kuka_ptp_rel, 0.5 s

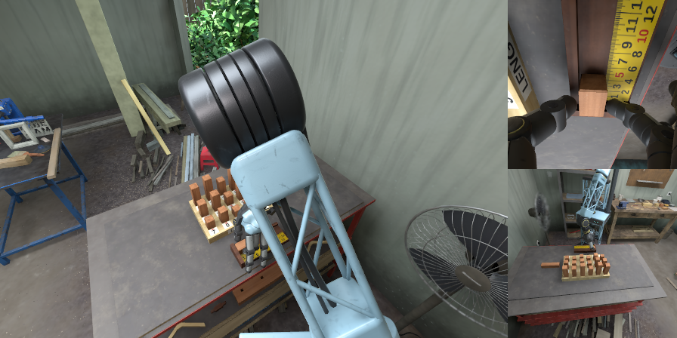R joints -50 33 -37 128 57 48 118, 481 236 65, -18 29 -94, -86 -51 1, 36, tips 0 -31 175, 30 99 175, 0 28 177, -30 97 175. Torso joints 493. Base. Camera 25 202 823, 76 -1 -65, -2 -100 0

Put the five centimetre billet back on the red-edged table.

PTP_REL {A1 0.90, A2 -0.01, A3 0.59, A4 0.62, A5 1.56, A6 -0.67, A7 -1.68}
GRIP(14.3)
SET_thumb({thumb_x 0.0, thumb_y 4.0, thumb_z 0.8})
SET_index({index_x 0.0, index_y 18.0, index_z -14.0})
SET_middle({middle_x 0.0, middle_y -7.2, middle_z 0.9})
SET_ring({ring_x 0.0, ring_y 19.0, ring_z -14.0})
